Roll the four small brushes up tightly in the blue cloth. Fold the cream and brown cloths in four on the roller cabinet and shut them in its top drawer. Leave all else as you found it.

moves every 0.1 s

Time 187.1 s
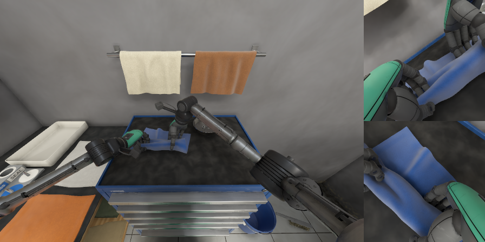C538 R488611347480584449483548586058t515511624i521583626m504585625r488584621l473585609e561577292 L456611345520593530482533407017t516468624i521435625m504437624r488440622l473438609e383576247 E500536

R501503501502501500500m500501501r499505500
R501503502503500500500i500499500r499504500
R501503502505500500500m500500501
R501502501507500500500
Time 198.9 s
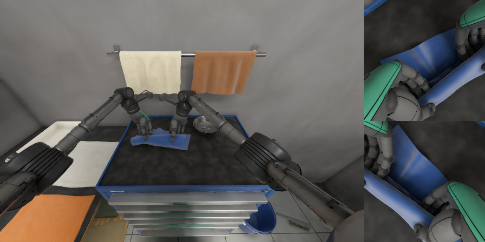C538 R488610354480571432482565574019t516531624i521565625m504564625r487561622l472563609e549566297 L457607355520572434482436425016t516470624i521438624m505440623r488444620l473439609e415568290 E500536

hold
hold
hold
hold
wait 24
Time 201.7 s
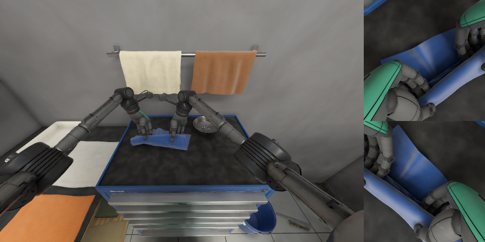C538 R488610354480571432482565574019t516531624i521565625m504564625r487561622l472563609e549566297 L457607355520572434482436425016t516470624i521438624m505440623r488444620l473439609e415568290 E500536

hold
hold
hold
hold
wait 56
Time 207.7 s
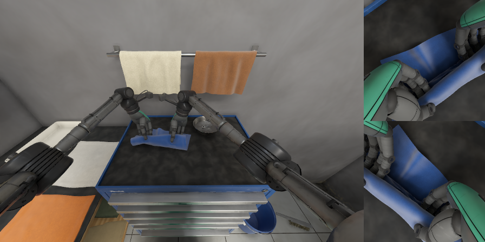C538 R488610354480571432482565574019t516531624i521565625m504564625r487561622l472563609e549566297 L457607355520572434482436425016t516470624i521438624m505440623r488444620l473439609e415568290 E500536

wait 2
R500500500501500499500 L499503499500500500500
R499500499505500499500 L499503497505499500500
R499499497511500500500 L498502494510499500500
R499498495514500501500 L498502492513499499500
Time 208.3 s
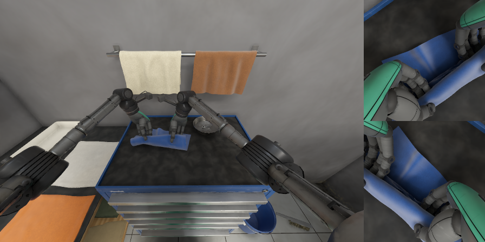C538 R488610353480576438483560578019t516531624i521565624m504564625r487561622l472563609e552569296 L456608354520577439483442421016t516470624i521438624m505440623r488444620l473439609e411570287 E500536

R500497494515500500500 L499502492513500499500
R500498494514500500500 L499502493514500499500
R499499495514500500500 L499502493514499500500
R499499495514500501500 L499502492514499500500
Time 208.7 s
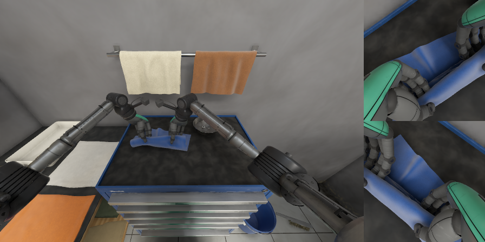C538 R488610352480587455483542589018t516531624i521565625m504564625r487561622l472563609e560576293 L456608352521587456483459411015t516469624i521438624m505440624r488442621l473439609e403573279 E500536

R500498494514500501500 L499502492513500500500
R500498493514500500500 L499501492514500499500
R500499493514500500500 L499501493514500499500
R500499493515500500500 L499501493514500500500
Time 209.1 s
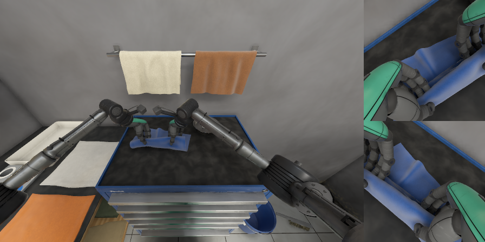C538 R488609350480594474483523596018t516531624i521565625m504564625r487561622l472563609e567580289 L456608350521594474483477404015t516468624i521437625m505439624r488441621l473439609e396575270 E500536

R500499493514500500500 L500501493514500500500
R500499493514500500500 L500500492514500500500
R500499493513499501500 L500500493513500499500
R500500495509499501500 L500500495509500499500
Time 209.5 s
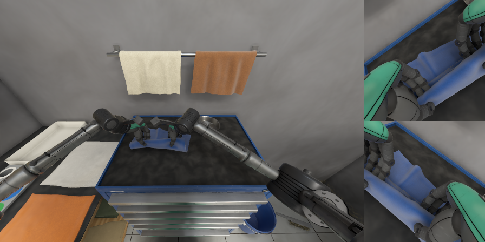C538 R488609348480598493483504598018t516532624i521565625m504564625r487561622l472563609e573583285 L456609348521598492483496402015t516468624i521437625m505438625r488441622l473439609e390576262 E500536

hold
hold
hold
hold
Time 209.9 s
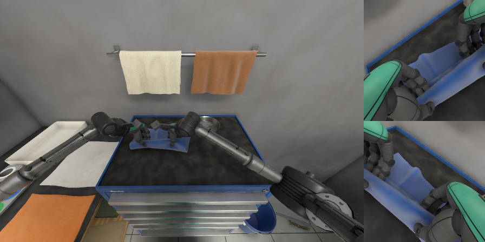C538 R488609348480598496483500599018t516532624i521565625m504564625r487561622l472563609e574584284 L456609348521598496483499402015t516467624i521437625m505438625r488441622l473439609e389576260 E500536

hold
hold
Rt498492501i499504501m500502500r501502500l500504500
Rm501504501r501504501
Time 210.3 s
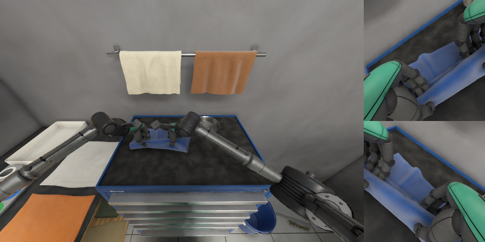C538 R488609348480598496483500599019t516531624i521566625m504564625r487561622l472564609e574584284 L456609348521598496483499402015t516467624i521437625m505438625r488441622l473439609e389576260 E500536

Ri499504501r501504501l500504500
Rt499493500i499504500m500504501r501504501l500504500
Rt499495500i500504501m500504501r501504501l500504500
Ri500504501m500504501r501504501l500504500
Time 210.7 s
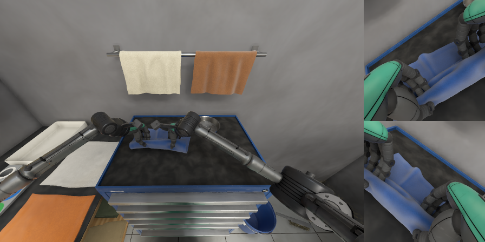C538 R488609348480598496483500598034t514521624i520572626m504569626r489567623l472569609e574584284 L456609348521598496483499402015t515467624i521437625m505438625r488440622l473439609e389576260 E500536

Ri500504501m500504501r500504501l500504500
Ri500504500m500504501r500504501l500504500
Ri500505500m500504501r500504501l500504500
Ri500505500m500504501r500504501l501504500
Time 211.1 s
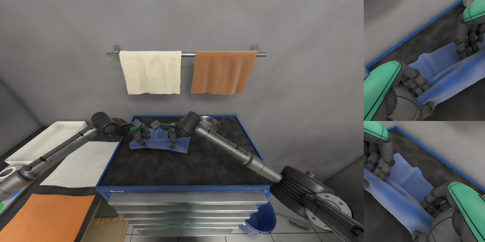C538 R488609348480598496483501598041t513520624i520577627m505574627r489572624l472574609e574584284 L456609348521598496483499402015t515467624i521437625m505438625r488440622l473439609e389576260 E500536

Ri500505500m500504501r500504501l501504500
Ri500505500m500504501r500504501l501504500
Ri500505500m500505501r500505500l501504500
Ri500505500m500505501r500505500l501504499
